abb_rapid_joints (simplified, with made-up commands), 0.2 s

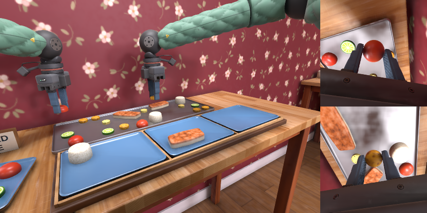R joints 121 37 -120 99 -68 77 -37, 799 -175 944, 0 0 -100, -100 -1 0, 32. L joints 114 34 -113 89 -71 81 -70, 863 163 945, 0 0 -100, 87 -50 0, 40. Torso joints 495. Camera 194 133 1115, 83 -46 -31, -50 -87 -5
T_ROB_R: MoveAbsJ [120.7,37.5,-119.7,99.5,-68.0,77.1,-37.2], v10, fine, tool0;
T_ROB_R: g_MoveTo 32.0;
T_ROB_L: MoveAbsJ [114.0,34.2,-113.1,89.2,-70.6,81.3,-70.1], v10, fine, tool0;
T_ROB_L: g_MoveTo 39.7;
Set_torso [494.9];

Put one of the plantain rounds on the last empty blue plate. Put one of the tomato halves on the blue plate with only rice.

T_ROB_R: MoveAbsJ [120.8,37.5,-119.7,99.6,-67.9,77.1,-37.1], v10, fine, tool0;
T_ROB_R: g_MoveTo 30.6;
T_ROB_L: g_MoveTo 38.2;
